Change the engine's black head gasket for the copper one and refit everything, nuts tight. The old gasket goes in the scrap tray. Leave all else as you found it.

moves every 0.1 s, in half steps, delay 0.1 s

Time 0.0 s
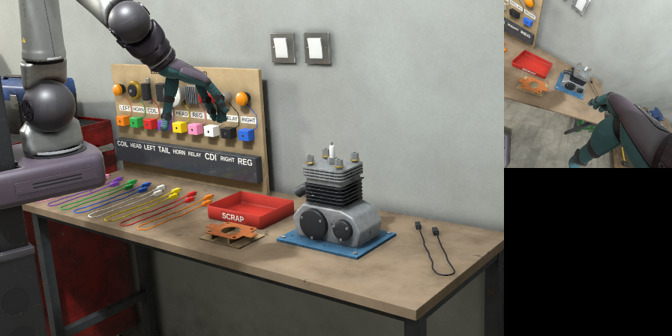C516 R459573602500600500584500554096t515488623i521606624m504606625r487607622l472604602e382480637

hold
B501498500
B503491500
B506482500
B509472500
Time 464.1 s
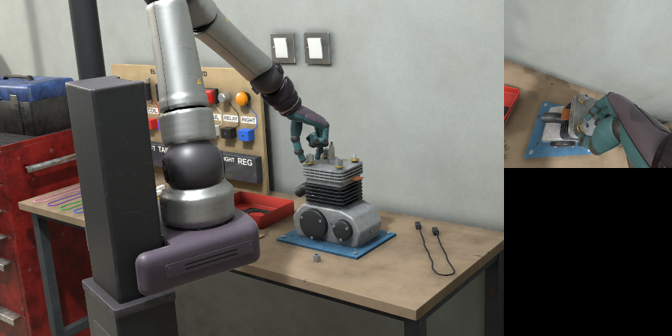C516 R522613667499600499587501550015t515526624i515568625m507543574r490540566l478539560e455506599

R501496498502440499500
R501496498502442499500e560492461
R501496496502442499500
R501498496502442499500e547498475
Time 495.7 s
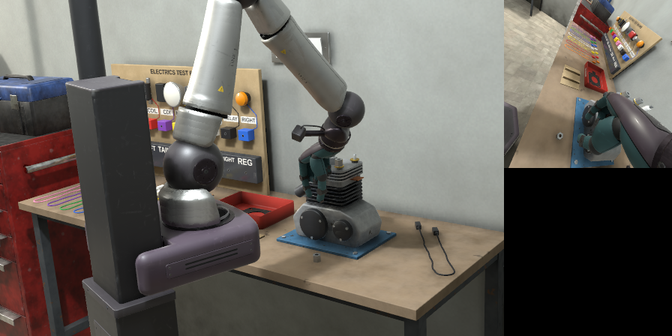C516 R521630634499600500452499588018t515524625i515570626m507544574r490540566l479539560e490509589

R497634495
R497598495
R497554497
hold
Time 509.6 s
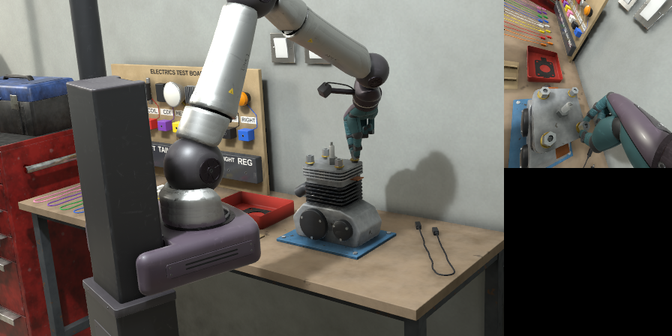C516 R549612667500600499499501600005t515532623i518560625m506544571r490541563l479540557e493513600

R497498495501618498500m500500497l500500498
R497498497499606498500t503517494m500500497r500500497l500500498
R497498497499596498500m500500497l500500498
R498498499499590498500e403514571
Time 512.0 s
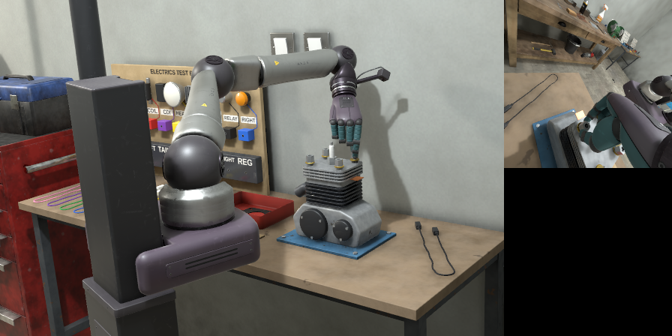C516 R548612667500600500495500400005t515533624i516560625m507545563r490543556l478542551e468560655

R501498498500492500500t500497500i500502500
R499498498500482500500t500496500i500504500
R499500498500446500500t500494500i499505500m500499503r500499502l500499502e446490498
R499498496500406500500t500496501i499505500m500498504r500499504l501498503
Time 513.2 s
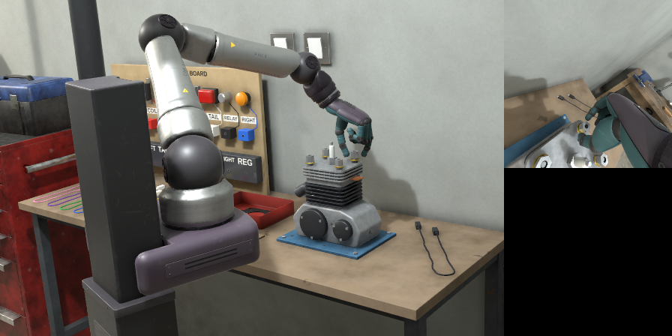C516 R549612667498600500599502489015t515526625i515568626m507543573r490541565l478539559e443534638

R498500499501384498500e625382353
R498496499503396497500e626412365
R498492499503402497500e616442384
R499490498503408497500e605464404
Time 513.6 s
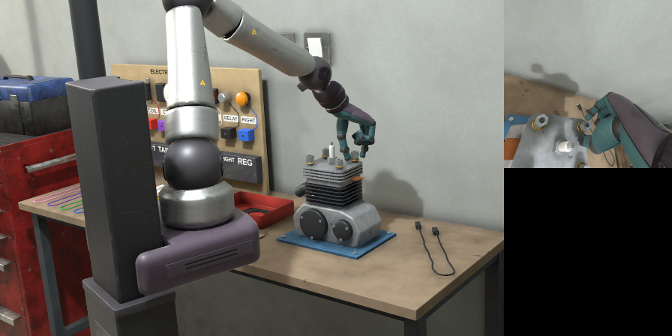C516 R549613667499600499587502550015t515526625i515568626m506543574r490541566l479539559e461513616

R499492498502408499500e597480422
R500492500502406499500e592492440
R500492500504402501500e586502459
R500494500504388501500e591516476
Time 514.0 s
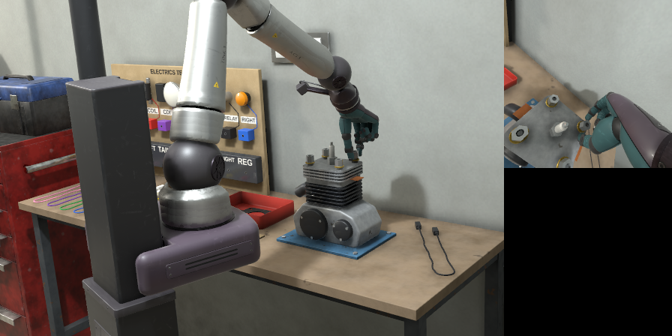C516 R549613667500600498552502586015t515526625i515568626m506543574r490541566l479539559e476509603

R500496500504374501500
R500496500504360501500
R499496498502354501500
R499496496503352503500
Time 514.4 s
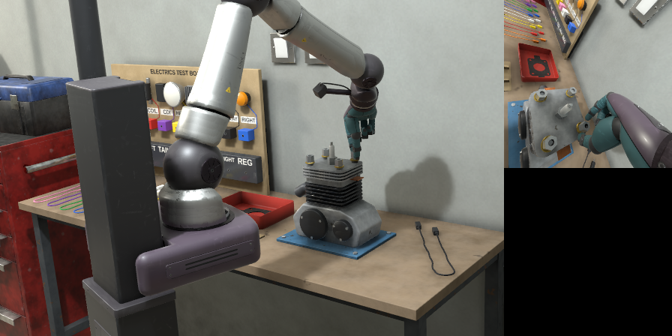C516 R549612667501600499486501599015t515526625i515568626m506543574r490541566l479539559e491512601

R498498494501352504500
R498500494501352504500
R498500494499360502500t500506500i500494500
R498498494499400502500
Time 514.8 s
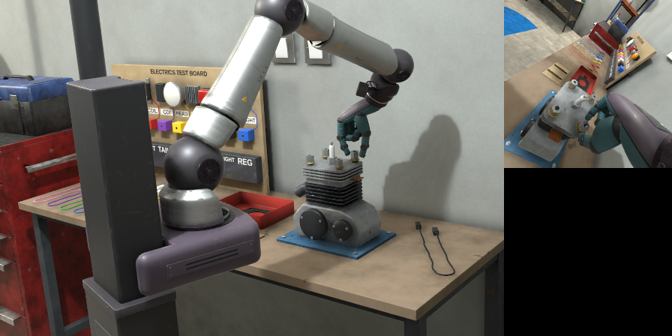C516 R549612667501600500419500558015t515526625i515568626m506543574r490541566l479539559e506523606

Rt500506500i500494500
R499498496499484502500t501503499i501496499
R499500496500510500500t501509497i502490497m500500499r500500499l500500499e497498503
R499500498500552500500t502516495i503485495m500500497r500500497l500500497e479474485
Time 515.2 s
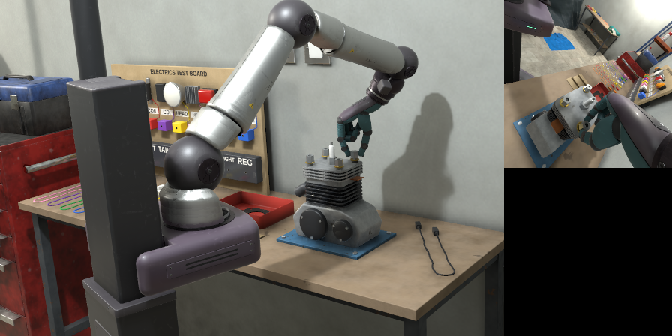C516 R549612667500600500404500529006t515532625i516561625m506543574r490541566l479539559e512530611

R499498498500594500500t502520493i503482493
R499498496500626500500i502482493m500500497r500500497
R501498496500642500500m500500497r500500497l501501498
R501498496500646500500m500500497l501501498
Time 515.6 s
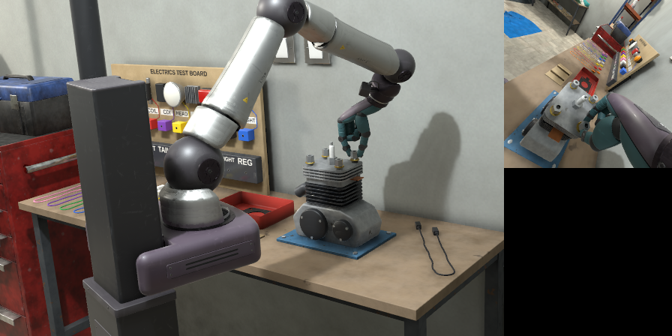C516 R549612667500600499429500570003t514533624i516559625m506543570r490540562l479539556e507524607

R501498496502646499500t504519493m500500497r500500497l501501498e400434465
R501498496501646498500m500500497l500500498
R501498496501644498500m500500497r500501497l500500498
R499498496499630498500
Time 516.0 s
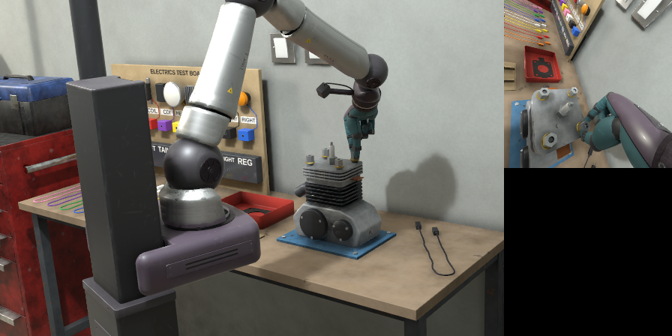C516 R549612667499600499501501600003t514533624i516559625m506544567r490540559l479540554e493513600

R499498496499612498500m500500497r500501498l500501498
R499498496499598498500
R499498498499588498500
R499498498499584498500m500501499r499501499l500501499
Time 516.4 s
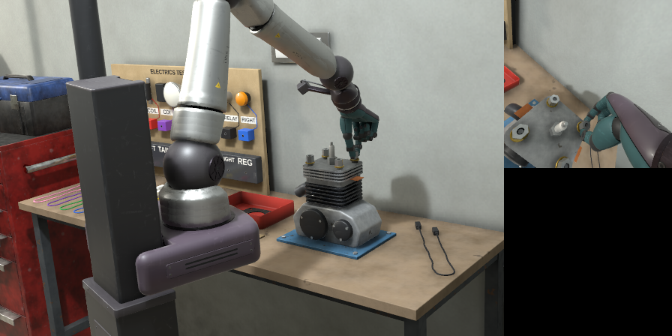C516 R549612667499600500560501580003t514534624i516560625m506544564r490541557l478541551e478509601

R499498498499582498500e400528582
R499500498499586498500
R499500498499598498500
R499498498498614499500
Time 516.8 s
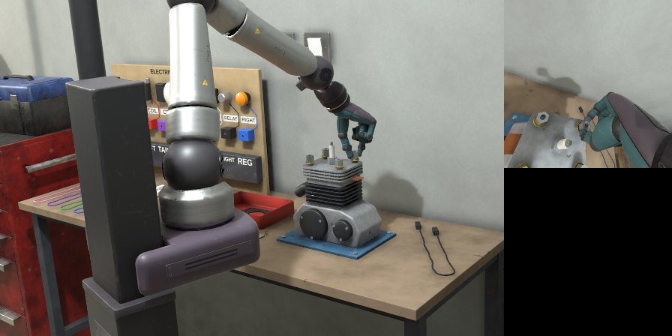C516 R549612667499600500589501545004t515534624i516560625m506544563r490542556l478542551e464512613

R499496498497630497500
R499496498497640497500
R499496498497644497500
R500496500498646499500
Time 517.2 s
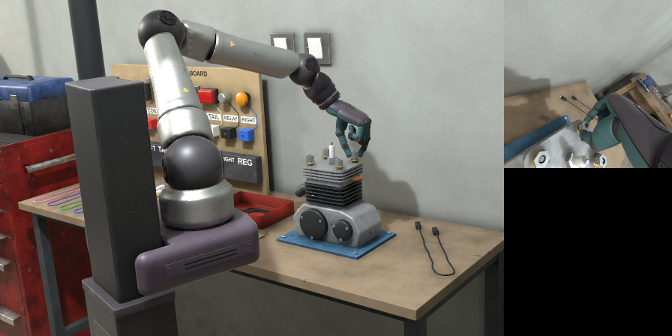C516 R549612667499600501597501477004t515533624i516559625m506544563r490542556l478542551e444531636

R499498498498648499500
R499498498498648501500
R499498498498648501500
R499498498499642502500
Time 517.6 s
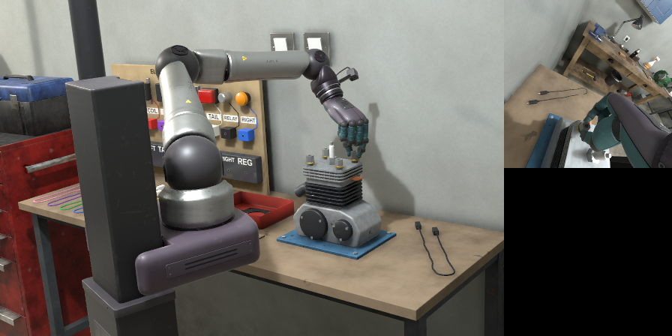C516 R549612667501600501551501414004t513533624i516560625m506544563r490542556l478542551e449552651

R499498498497608503500t506518494i503484494r500501500
Re570528508
hold
hold
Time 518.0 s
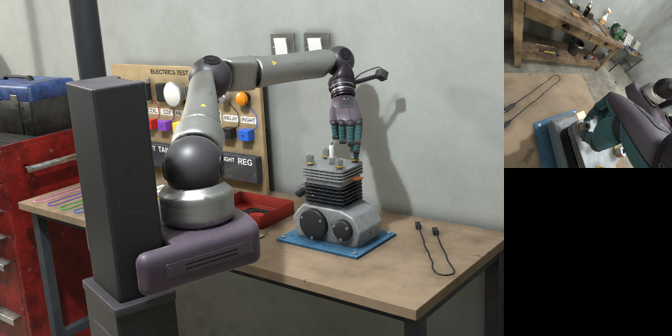C516 R549612667501600500498500400004t513534624i516560625m506544563r490543556l478542551e466560655

R499498496501502502500t506517494i502484494
hold
hold
Rt502509497i501491497
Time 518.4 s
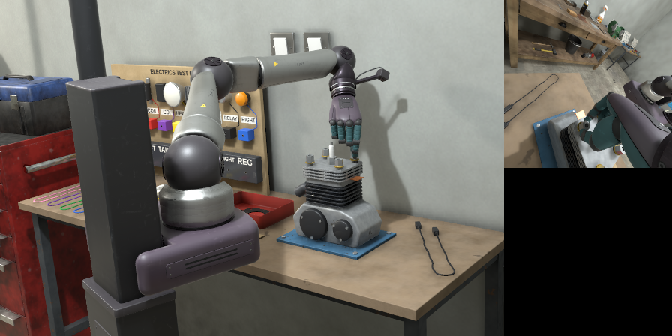C516 R548612667501600500496500400004t515533624i516560625m506544563r490543556l478542551e467561656

R501498498501496502500t499501500i500499500
R501498498501486502500t499498500i500502500
R501498498500468500500t500497500i500504500
R499498498500432500500t501494500i500506500m500500502r500499502l500499501
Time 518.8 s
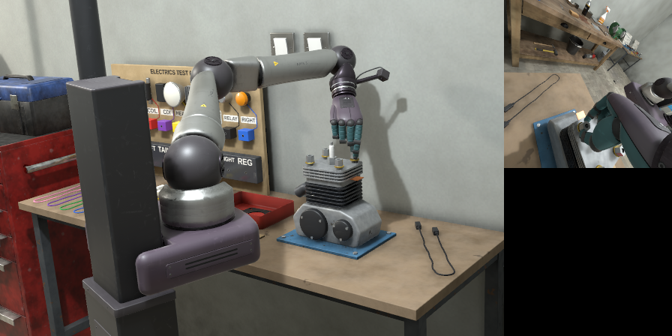C516 R549612667500600500500500400007t514531624i515562625m506544563r490543556l478542551e467560656

R497498497500394500500i500506500m500500504r500497503l500499504e394462483
R497498497500366500500i499503500m500499504r500497504l500499503
R497498497500352500500m500499507r500499506l501499505
R499498496499348498500m500500505
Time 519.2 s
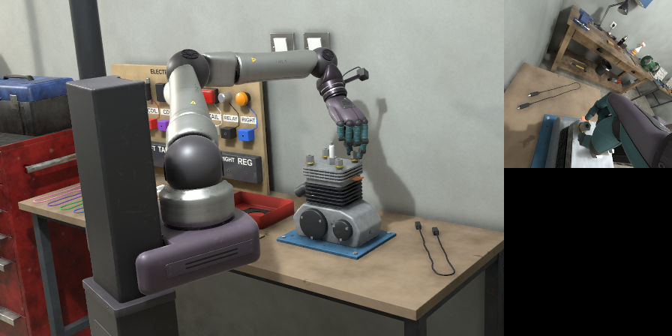C516 R549612667499600501552501415015t515526624i515568625m506544567r490540560l478541554e454555653

R499498496499346498500m500501504r500499503l500500503e440376408
R499500496499346498500m500500502r500500502l500500502
R499502496499348498500m500500502r500500502
R497502497501364498500m500500502
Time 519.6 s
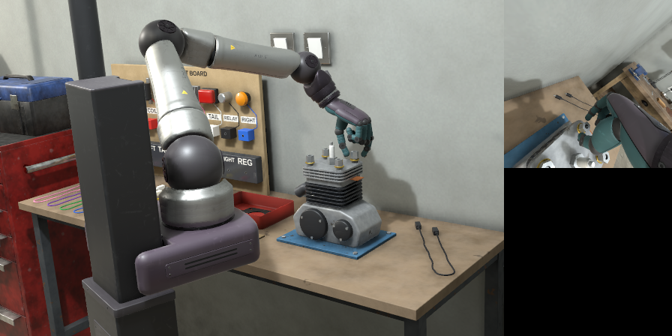C516 R549612667498600500598502481015t515526624i515568625m506543572r490540564l478540558e443537641

R497500497501380498500m500500502l501500501
R498496499503394497500r500500501e625402361
R498492501503402497500l500499501e620432377
R500490500503408497500l500499501e607456397
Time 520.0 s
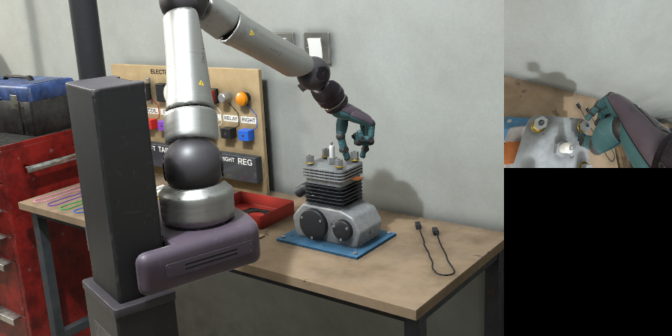C516 R549613667498600499589502546015t515526624i515568625m506543574r490540566l479540559e459515618

R499492498503412497500e598474416
R499492498502408499500e592488434
R499494498502396499500e593500453
R500494500502384501500
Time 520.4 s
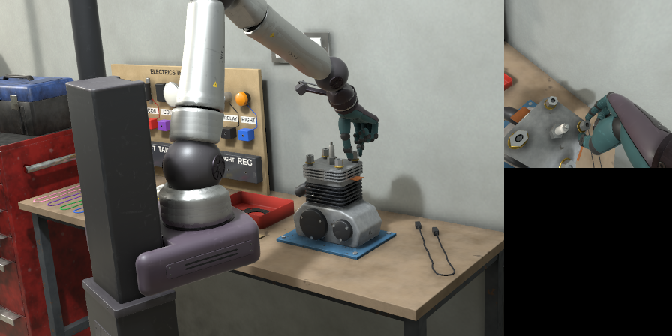C516 R549613667500600498556501583015t515526624i515568625m506543574r490540566l479539560e475509604

R500494500504370501500
R500494500505358503500
R499496498503350503500
R499498496503348503500
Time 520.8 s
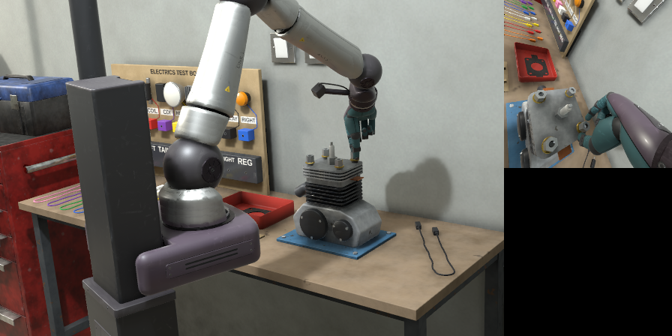C516 R549612667501600499489501599015t515526624i515568625m506543574r490540566l479539560e490512601

R499498496501348504500
R498500494501352504500t500504500i500496500
R498500494499390502500
Rt500504500i500495500
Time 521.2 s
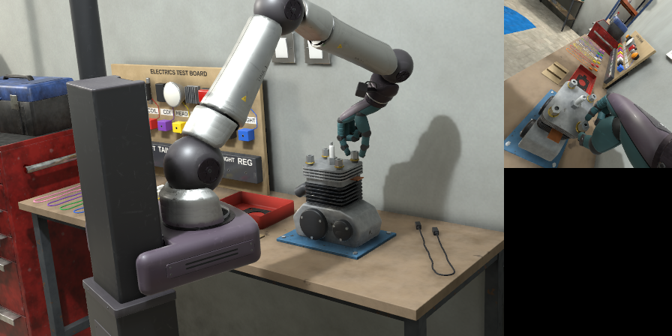C516 R549612667501600500420501559012t515528624i515566625m506543574r490540566l479539560e506522606

R498498494499486502500t500504500i501495500
R499498496501520502500
R499498496501564502500t500501500i500499500
R499498498500604500500t501506498i501494498r500500499l500500499e445446465
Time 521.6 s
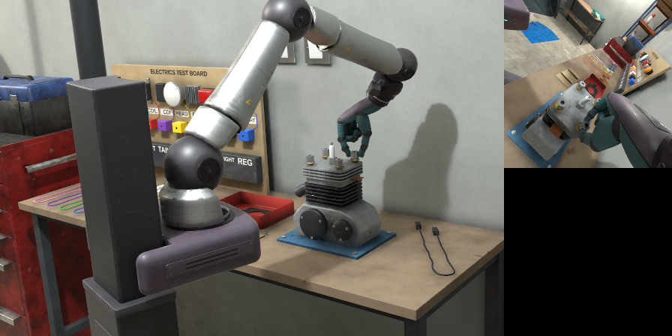C516 R549612667500600500414500550006t515531624i516561626m506543574r490540566l479539560e510526608

R499498496500634500500t501513496i502487495m500500497r500500497l501500497
R499498496500646500500t502518494i503482493
R501498496500652500500m500500497r500500497l501501497
R501498496500652500500t504518494m500500497r500500497l501501497
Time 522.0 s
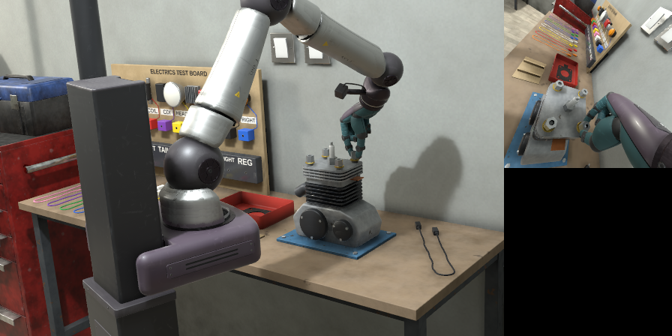C516 R549612667500600499466500594004t514532624i516559624m506543571r490540564l479539557e500517602

R500498494501642498500m500500497r500500497
R498498494501626498500m500500497r500500497l500500498e402470505
R498498494499614498500m500500497r500500497l500500498
R499498496499602498500
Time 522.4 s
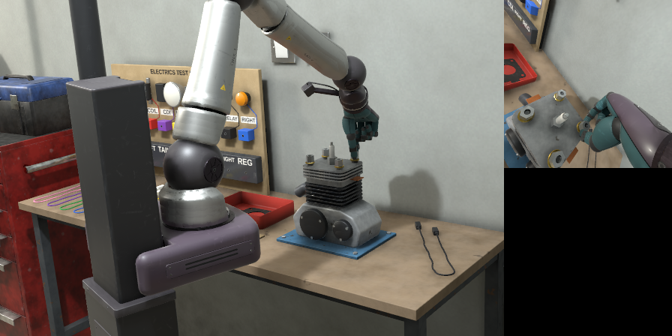C516 R549612667499600499540501592003t514533624i516560625m507544568r490540560l479540554e484509599

R498498499499594498500i503482493m500500497r500501498l500501498
R498498499501588498500e400520574
R498498499499588498500
R499498498499594498500m500501498r500501499l500501499
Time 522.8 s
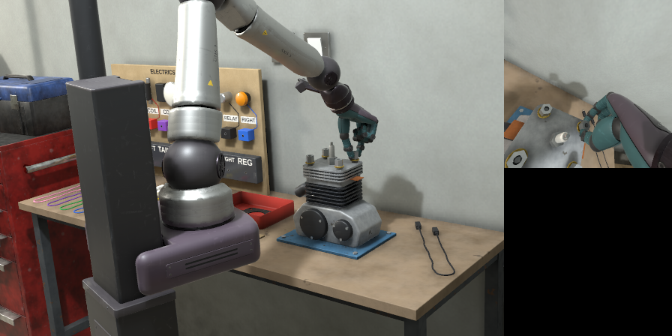C516 R549613667499600500580501560003t515534624i517560625m507544565r490540558l479541552e469510608

R499498498499600498500
R498496499499612496500
R498496499499626496500i502483494r499501499
R498496501497640497500
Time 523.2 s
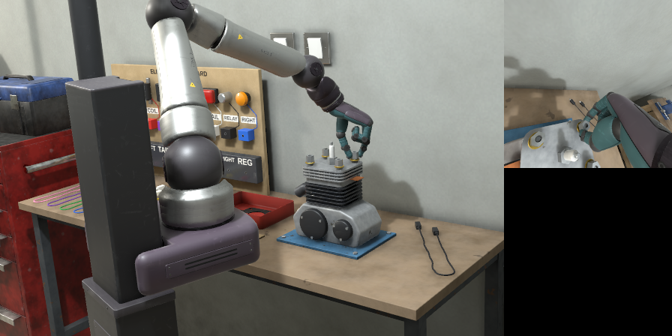C516 R549613666498600501600502508004t515533624i517559625m507545563r490541557l478542551e450521627

R498496501498648499500
R498496501498652499500
R500496500498654499500
R500498500498654499500
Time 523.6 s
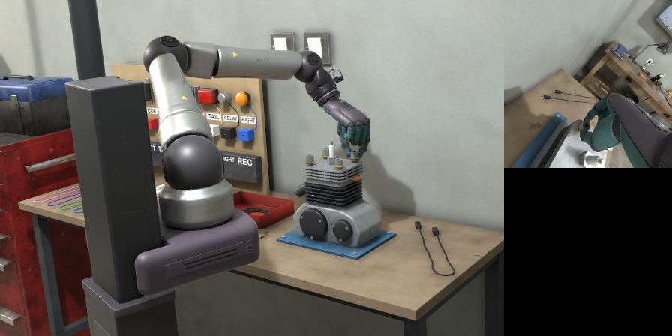C516 R549612667499600501576501435004t514533624i516559625m507545563r490542556l478542551e443546647

R500498500498654501500
R499498498498630501500
R499496498498584501500t506517494r500501499
hold
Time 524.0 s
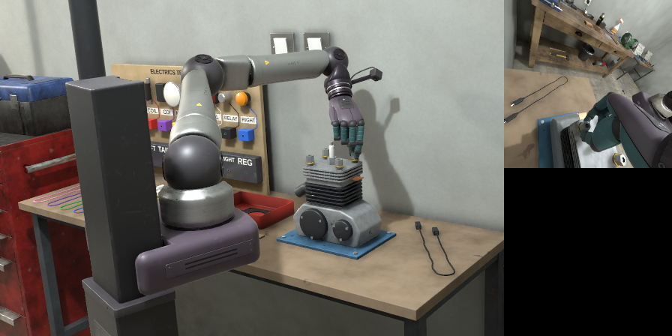C516 R549613667501600501507501400004t513533624i516560625m507545563r490542556l478542551e462559655

R499496498499514502500
Rt506516495i502484494
hold
hold
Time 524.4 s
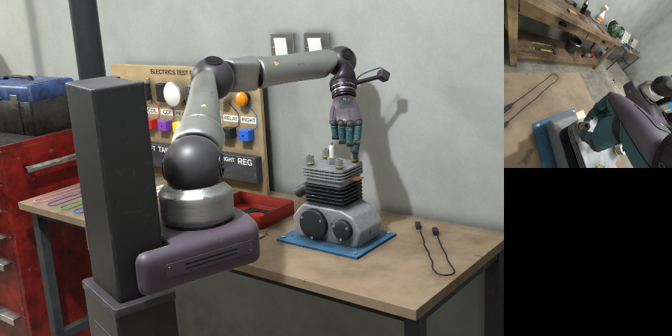C516 R548612667500600500496500400004t515533624i516560625m507545563r490543556l478542551e468560655

Rt504512496i502488496
R499498498500498500500t501504499i501496499
R499498498500492500500t500499500i500501500
R499498498500482500500t500497500i500503500
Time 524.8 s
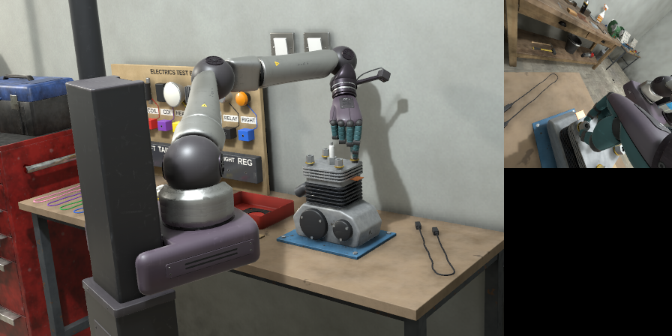C516 R548612667500600500496500400005t515532624i516561625m507545563r490543556l478542551e468560655

R499498498500446500500t500495500i499505500e444492498
R499498496502408499500t500494500i499506500m500501503r500500503l501498502
R497496497502376499500t500496500m500499504r500499504l501498506
R497496497499360498500i500502500m500499508r500498507l500499504
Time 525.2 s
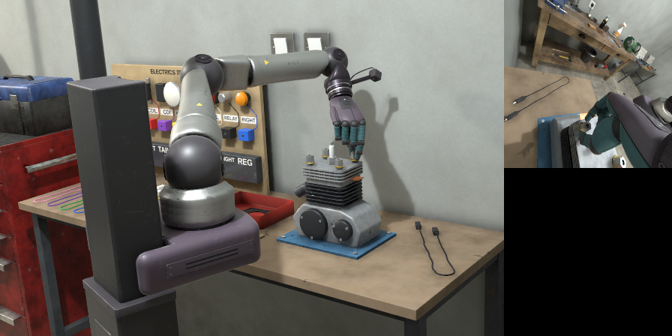C516 R549613667499600501526501404014t514527624i515567625m507545564r490542557l479540552e461559655

R499496496499356498500m500500505r500499504l500499503e394418443
R499498496498354499500m500500504r500501503l500500502
R499500496499354498500m499500502r500500502
R499500496499356496500m499500502r500500502l500500502
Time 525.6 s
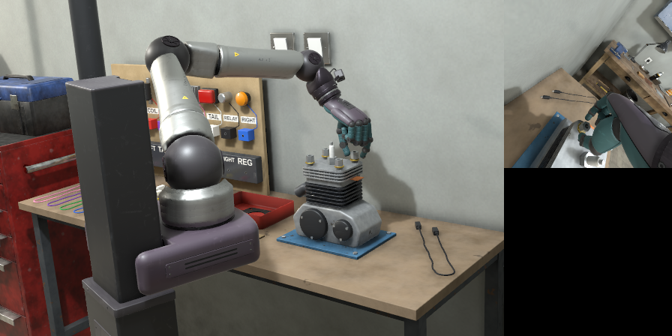C516 R549612667498600501587502450015t515526624i515568625m507544571r490542563l478539557e444546647

R499502496501360498500m500500502
R497502497501366498500m500500502r500500502l500500502
R498498499501378498500m500500502l501500501
R498494501503392497500r500499501l501500501e630408360
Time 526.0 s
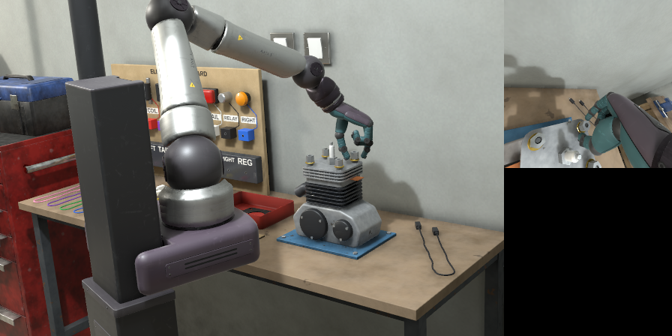C516 R549614666498600499597502523015t514526624i515568625m506544573r490541565l478539559e450522628

R498490501503404497500e616440382
R498490501503410497500e603464404
R498490501501412498500e597478421
R500492500502412499500e589490437
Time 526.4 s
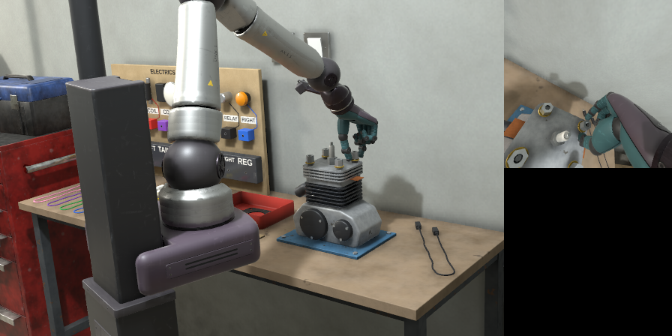C516 R549613666499600499572502569015t514526624i515568625m506544574r490540566l479539559e469510608

R500492500504406499500e585502455
R500494500504392501500
R500494500504376501500
R500494500504364501500
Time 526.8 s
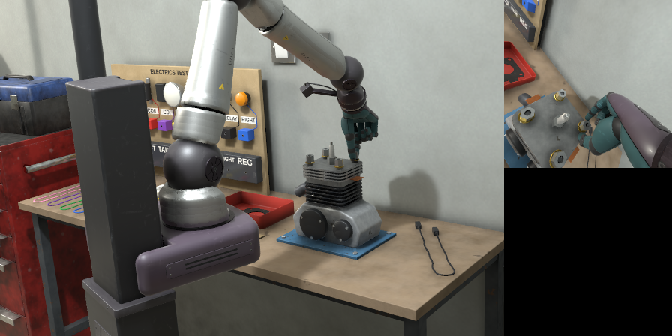C516 R549613667500600498527501596015t514526624i515568625m506544574r490540566l479539559e483509600

R499496498502356501500
R499498496502354501500
R499498496501354502500e595572545
R498500494501356502500
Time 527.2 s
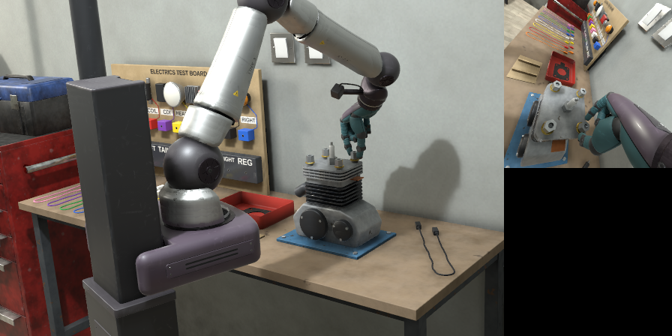C516 R549612667501600500452501588015t514526624i515568625m506544574r490540566l479539559e499516602

R499498496499366502500t500504500i500495500
R499500496499404502500
R501498496499448502500i500495500
R499498496499486502500t500503501i500495500
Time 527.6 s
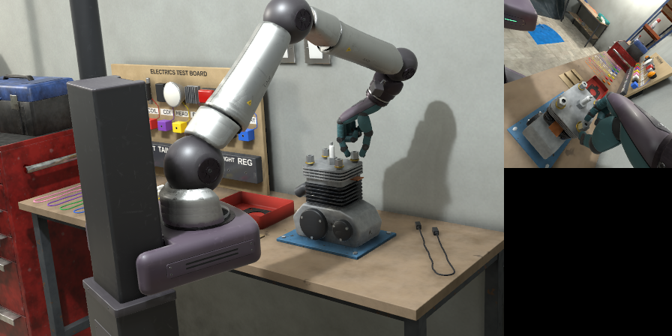C516 R549612667501600500408500539010t515529624i515564625m506544574r490540566l479539559e510527609

R499498496500516500500t500503501
R499500496500558500500t500504500
R499500496500598500500t501504498i501494498e453448465
R501498496500626500500t501510496i502488496m500500497r500500497l500500498
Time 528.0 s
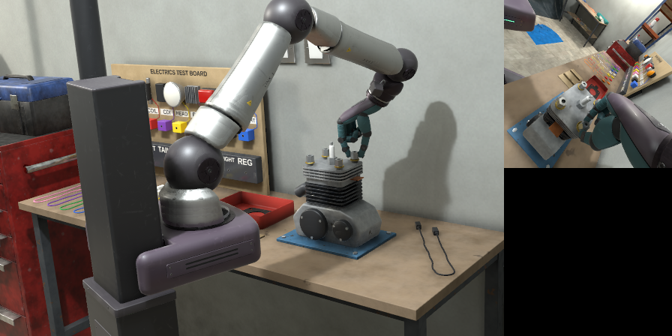C516 R549612667500600500413500549006t514531625i515561626m506544574r490540566l479539559e511527609

R501498496500638500500t502512496i502486495
R501496496500644500500t503515496i503485495m500500497r500500497l501500497
R501496496500646500500t503517494i503483493m500500497r500500497
R500498494502646499500t503518494i503483493m500500497l501501498
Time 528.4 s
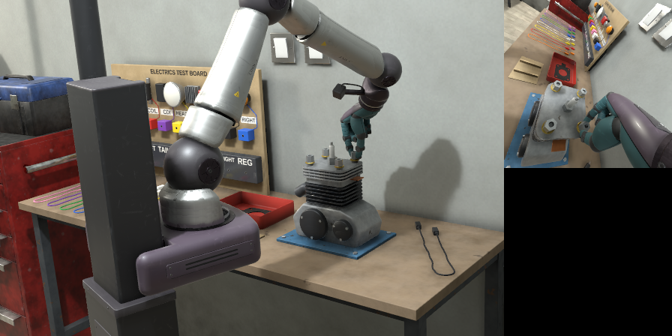C516 R549613667500600499469501595004t514532624i516559625m506544571r490540563l479539557e499517602

R498498494501642498500i503482493m500500497r500500497l500500498e396458490
R498498494501626498500t504518494m500500497l500500498
R498498494499608498500t504517495m500500497r500501497l500500498
R497498497499594498500t505516495i501483493m500500497l500501498
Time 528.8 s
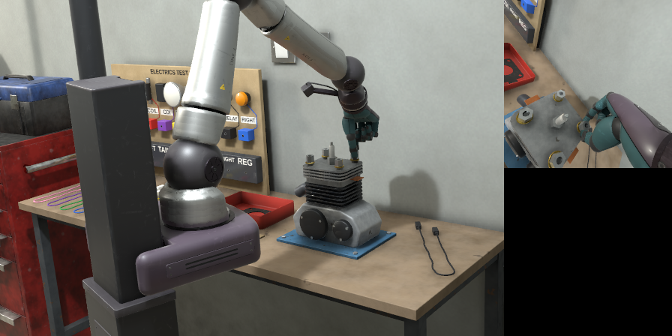C516 R549613667499600499542501591003t513533624i518559625m506544567r490540560l479540554e484509600

R497498497499586498500
R498498499499584498500t504513496i500485494m500501497r500501498l500501498e400520576
R498498499499584498500t504512496i501485495
R498498499499592498500i502486495
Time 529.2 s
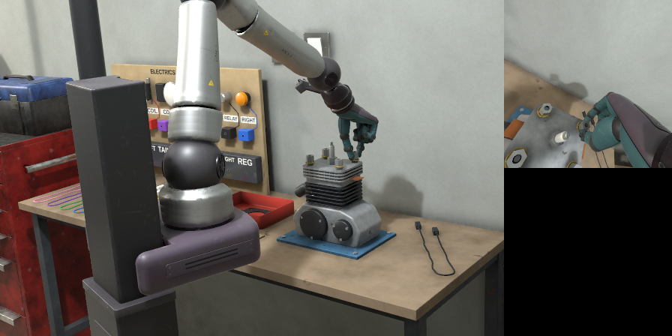C516 R549613667499600500579501561004t515533624i516560625m506545563r490541557l478541552e470510607

R498498499499608498500r499501499l500501499
R498496499499626498500t502514496i503485495
R498494501499638496500t502516495i503483494r499501499
R496494501497644497500t502518494i503482493
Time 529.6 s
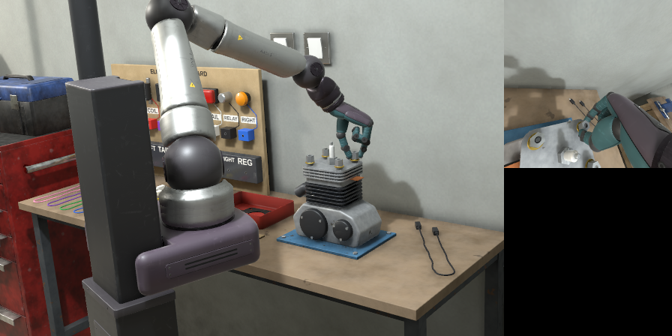C516 R549613666498600501600502506005t516532624i517559625m506545563r490542556l478542551e450522628

R496496501497644497500t502517495i502483494r500501500
R498496501498644499500t503516495i502485494
R498498501498644499500t503515496i501486495
R498498501498646499500t504512497i501488496
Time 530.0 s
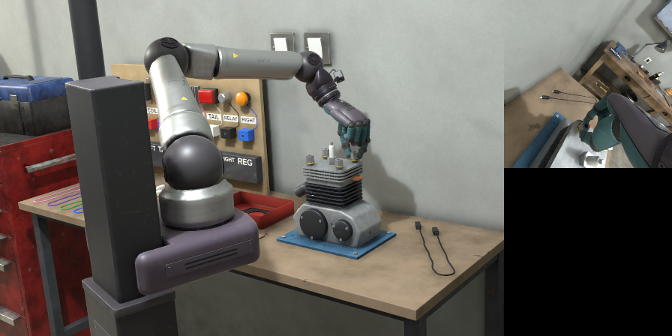C516 R549613666499600501575501434005t514532624i517559625m506545563r490543556l478542551e443547648

R498498501498646501500t504511497i501490497
R498498501498630501500t504509497i501491497
R499498498498588501500t504506499i501493498
Rt504504499i501494498m500500501r500500501l501499501
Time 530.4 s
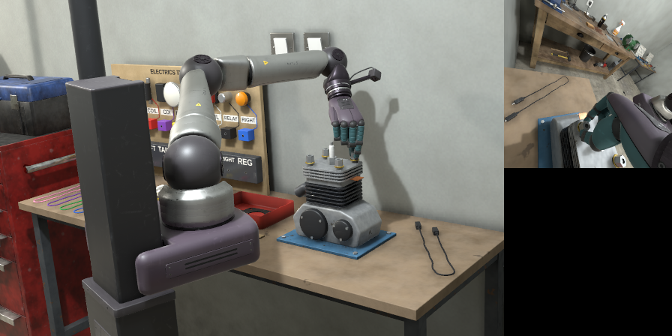C516 R549613667501600501509501400005t514533624i515560626m506545563r490543556l478542551e461559655

Rm500499502r500499502l501499502
Rt503504499m500499503
R499498498t503505499i501493498r500499502
Rt502506498r500500501
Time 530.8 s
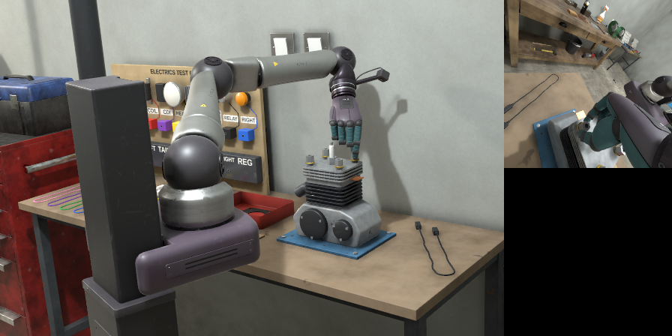C516 R549613667501600500496500400005t515532624i516560626m506544565r490542558l478541552e467561656

Rt501503499i500497499m500500499r500500499
Rt500499500i500501500
R499498498501494502500t500497500i500503500r500500499
R499498498501488502500t500495500i499505500
R499498498500454500500t500494500i499507500m500500502r500500502l500500502e454494500
R499498498500416500500t500496500i500505500m500500504r500500504
